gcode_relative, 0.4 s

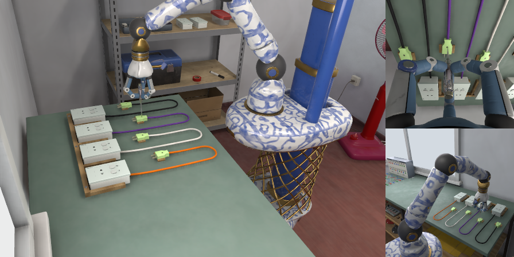R 540 -116 101, 4 5 -100, 44 90 7, 8, tips 0 -13 132, 9 5 131, -11 5 131. Base. Camera 831 964 686, -36 -76 -54, -92 40 5

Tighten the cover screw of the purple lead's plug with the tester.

G91 G1 X0.1 Y-0.4 Z-2.1 A0.0 B0.0 C0.0 S0.0
M100 (middle) 0.1 0.1 1.0
